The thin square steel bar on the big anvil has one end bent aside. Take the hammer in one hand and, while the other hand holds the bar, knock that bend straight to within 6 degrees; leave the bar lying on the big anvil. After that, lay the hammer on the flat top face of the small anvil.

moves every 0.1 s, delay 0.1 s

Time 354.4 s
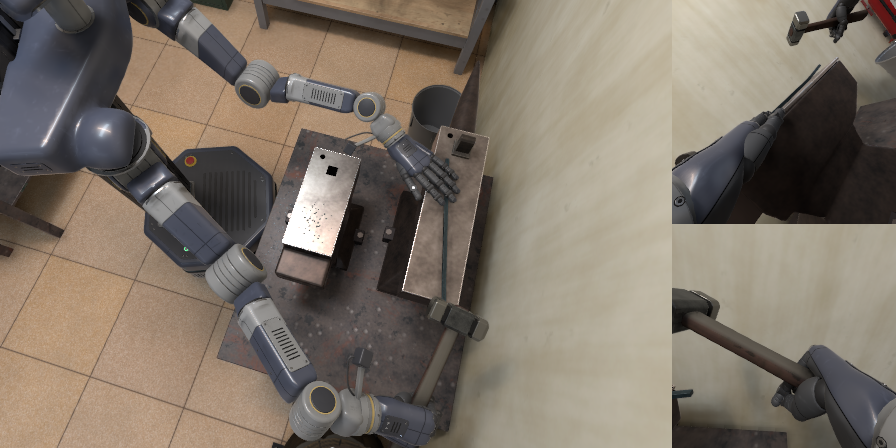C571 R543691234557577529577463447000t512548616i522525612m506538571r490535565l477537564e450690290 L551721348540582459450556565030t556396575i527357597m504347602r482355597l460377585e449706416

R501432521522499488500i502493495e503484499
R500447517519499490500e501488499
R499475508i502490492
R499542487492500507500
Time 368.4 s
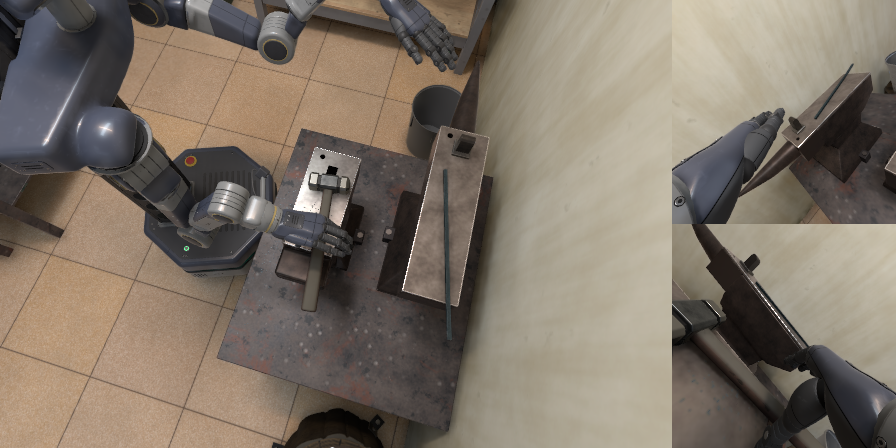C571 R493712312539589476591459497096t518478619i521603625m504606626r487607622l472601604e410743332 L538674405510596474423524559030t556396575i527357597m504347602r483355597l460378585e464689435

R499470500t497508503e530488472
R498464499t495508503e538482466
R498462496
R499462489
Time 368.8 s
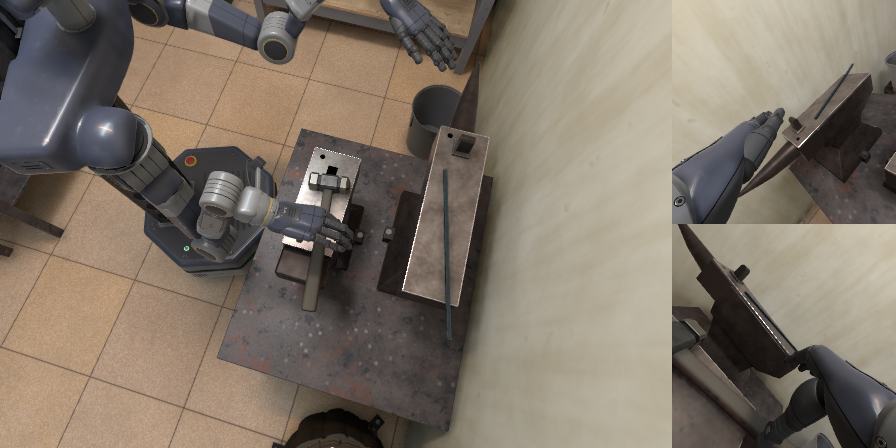C571 R493699312539589475591459496096t516486622i521603625m504606626r487607622l472601604e422738321 L538674405510596474423524559030t556396575i527357597m504347602r483355597l460378585e464689435

R499462480
R498464471
R497467465
R497468463
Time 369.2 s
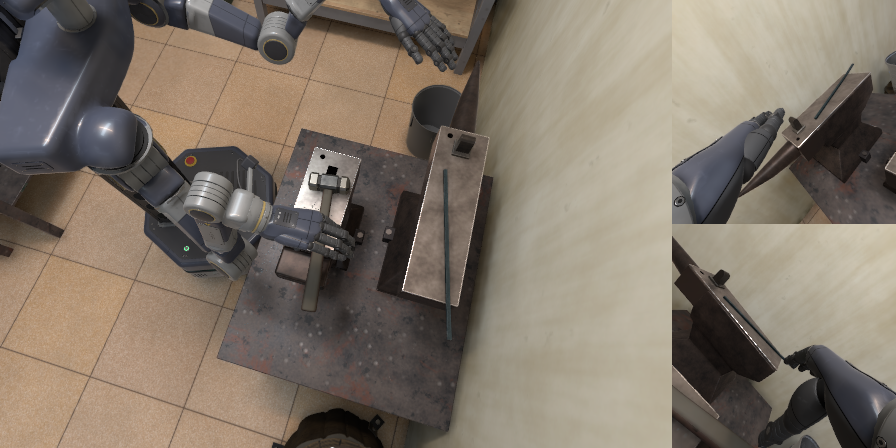C571 R493683301539589476591459496096t515488623i521603625m504606626r487607622l472601604e437724307 L538674405510596474423524559030t556396575i527357597m504347602r483355597l460378585e464689435

R498469464
R498472468e497475471
R498477473e487478469
R498483481e489485478
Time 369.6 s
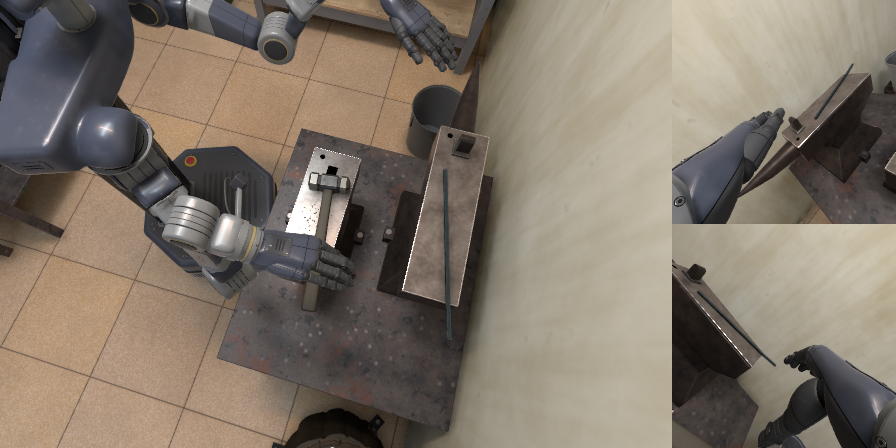C571 R492671286539589476591459497096t515488623i521604625m504606626r487607622l472601604e440711295 L538674405510596474423524559030t556396575i527357597m504347602r483355597l460378585e464689435

R498489489e493491488
R499495496e496497495
R499498499
hold
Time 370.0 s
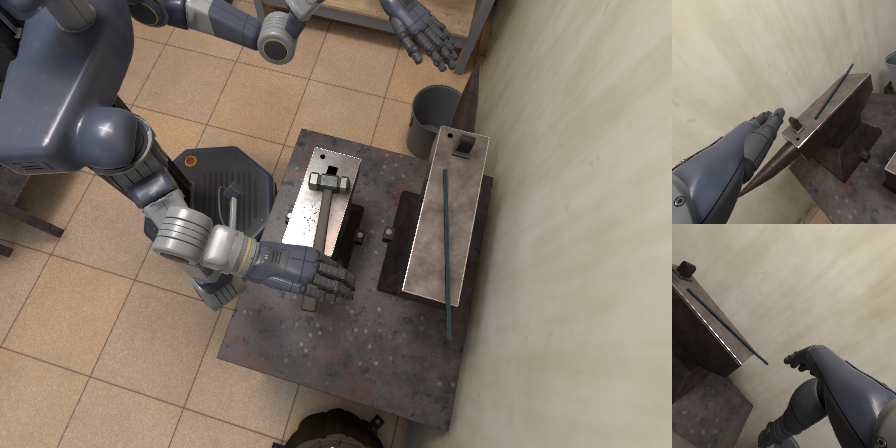C571 R492667281539589476591459496096t515488623i521604625m504606626r487607622l472601604e436706288 L538674405510596474423524559030t556396575i527357597m504347602r483355597l460378585e464689435

R499499501
hold
hold
hold
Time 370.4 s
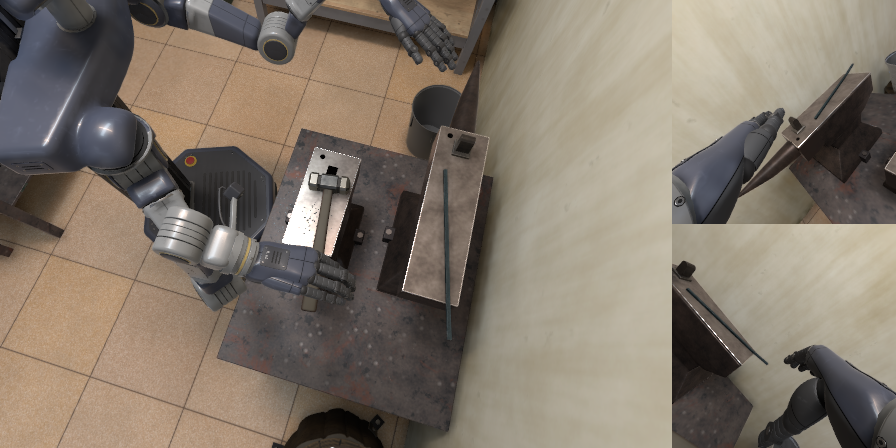C571 R492667281539589476591459496096t515488623i521604625m504606626r487607622l472601604e436706288 L538674405510596474423524559030t556396575i527357597m504347602r483355597l460378585e464689435

hold
hold
hold
hold
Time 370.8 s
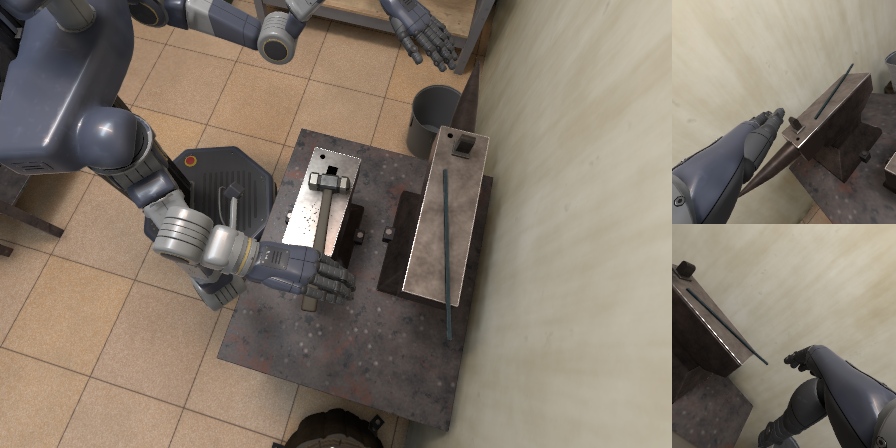C571 R492667281539589476591459496096t515488623i521604625m504606626r487607622l472602604e436706288 L538674405510596474423524559030t556396575i527357597m504347602r483355597l460378585e464689435

hold
hold
hold
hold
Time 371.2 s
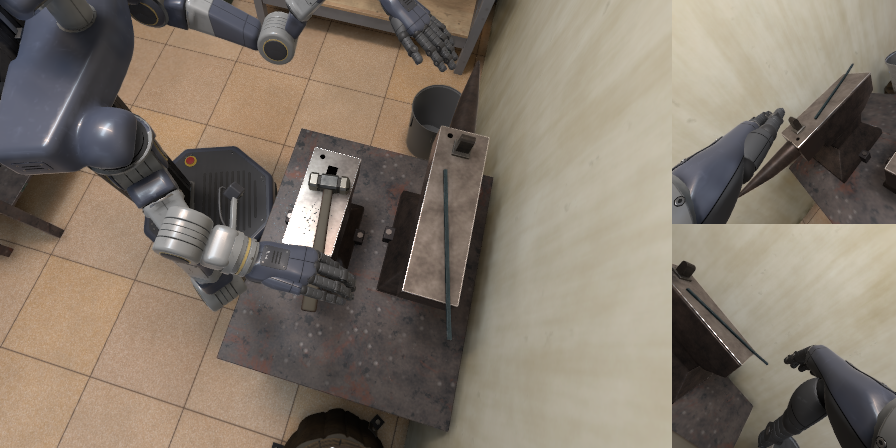C571 R492667281539589476591459496096t515488623i521604625m504606626r487607622l472602604e436706288 L538674405510596474423524559030t556396575i527357597m504347602r483355597l460378585e464689435

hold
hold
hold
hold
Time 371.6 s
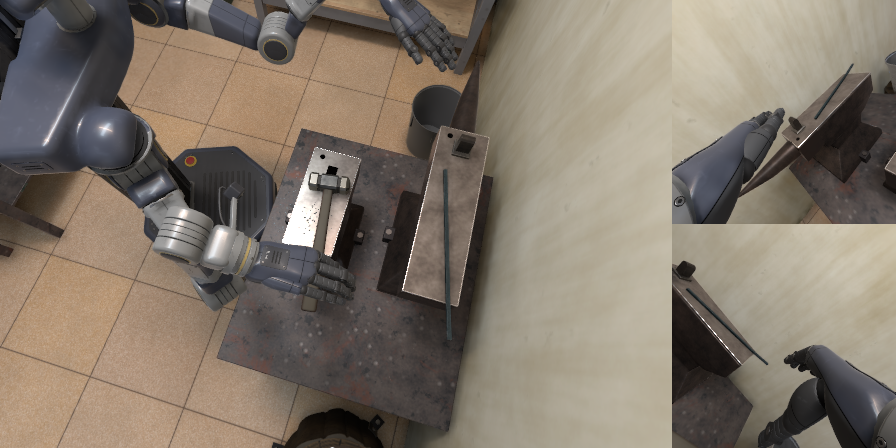C571 R492667281539589476591459496096t515488623i521604625m504606626r487607622l472602604e436706288 L538674405510596474423524559030t556396575i527357597m504347602r483355597l460378585e464689435

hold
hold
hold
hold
